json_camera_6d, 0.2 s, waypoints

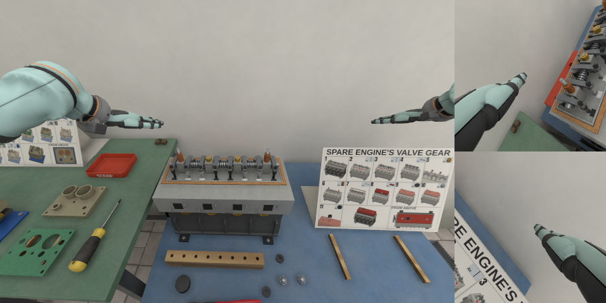R 522 -41 544, 4 81 58, -6 -58 81, 25, tips 46 87 63, 23 120 81, 4 129 86. L -230 -19 452, 3 76 65, -42 60 -68, 25, tips 46 -87 63, 22 -121 81, 3 -129 86. Base. Head 13 32. Camera 1344, -4 -76 -65
{"right": {"position": [0.522, -0.041, 0.544], "rotation": [-0.998, 0.066, -0.022, -0.057, -0.581, 0.812], "gripper": 0.025, "thumb": [0.046, 0.087, 0.063], "index": [0.023, 0.120, 0.081], "middle": [0.004, 0.129, 0.086]}, "left": {"position": [-0.230, -0.019, 0.452], "rotation": [0.909, 0.249, -0.335, -0.416, 0.604, -0.679], "gripper": 0.025, "thumb": [0.046, -0.087, 0.063], "index": [0.022, -0.121, 0.081], "middle": [0.003, -0.129, 0.086]}, "base": [0.000, 0.000, 0.000], "head": [0.222, 0.550]}

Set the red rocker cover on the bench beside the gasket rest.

{"right": {"position": [0.522, -0.041, 0.544], "rotation": [-0.998, 0.066, -0.022, -0.057, -0.581, 0.812], "gripper": 0.025, "thumb": [0.046, 0.087, 0.063], "index": [0.023, 0.120, 0.081], "middle": [0.004, 0.128, 0.086]}, "left": {"position": [-0.229, -0.019, 0.452], "rotation": [0.909, 0.249, -0.336, -0.416, 0.604, -0.679], "gripper": 0.025, "thumb": [0.047, -0.087, 0.063], "index": [0.022, -0.122, 0.080], "middle": [0.004, -0.128, 0.087]}, "base": [0.000, 0.000, 0.000], "head": [0.230, 0.550]}
